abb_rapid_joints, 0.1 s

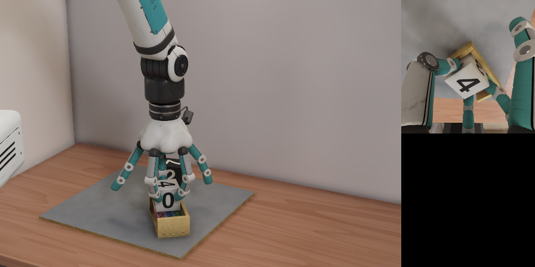R joints 28 48 102 0 30 135, 524 -246 72, -1 0 -100, -95 -30 1, 49, tips 0 -32 146, 90 -29 145, 19 26 146, -19 27 146, -95 -30 143. Torso joints 764. Base. Camera -652 -427 618, 94 9 -34, 10 -100 1
MoveAbsJ [27.8,48.4,101.8,-0.4,29.9,135.2], vmax, fine, tool0;
g_MoveTo 48.9;
Set_thumb [0.0,-32.4,146.5];
Set_index [89.5,-29.5,144.6];
Set_middle [19.0,26.2,146.4];
Set_ring [-18.7,26.6,146.3];
Set_little [-94.8,-30.5,143.3];
Set_torso [763.7];
Set_base [0.0,0.0,0.0];

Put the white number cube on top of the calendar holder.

MoveAbsJ [27.8,48.7,101.7,-0.4,29.7,135.2], vmax, fine, tool0;
g_MoveTo 34.0;
Set_thumb [0.0,-20.9,141.7];
Set_index [89.2,-29.3,144.7];
Set_middle [15.1,17.0,143.3];
Set_ring [-13.8,18.4,142.7];
Set_little [-99.2,-32.3,140.6];
Set_base [-0.1,-0.1,0.0];
